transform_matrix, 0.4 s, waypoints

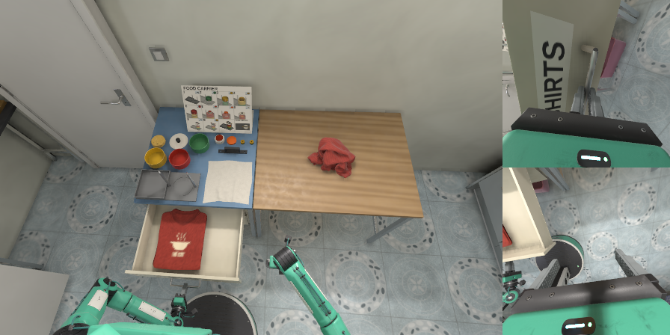R 392 -395 356, 0 0 -100, 0 -100 0, 110. L 292 107 40, 87 1 -49, -49 0 -87, 10. Base. Camera 235 -329 1625, 45 7 -89, 7 -100 -5
right matrix: 1.000 0.001 -0.002 0.392 0.001 -1.000 0.001 -0.395 -0.002 -0.001 -1.000 0.356; gripper: 0.110
left matrix: 0.012 -0.493 0.870 0.292 -1.000 0.000 0.014 0.107 -0.007 -0.870 -0.493 0.040; gripper: 0.010
base: 0.000 0.000 0.000

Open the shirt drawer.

right matrix: 1.000 0.001 -0.003 0.391 0.001 -1.000 0.000 -0.396 -0.003 0.000 -1.000 0.356
left matrix: 0.004 -0.501 0.865 0.275 -1.000 0.000 0.005 0.104 -0.003 -0.865 -0.501 0.041; gripper: 0.000
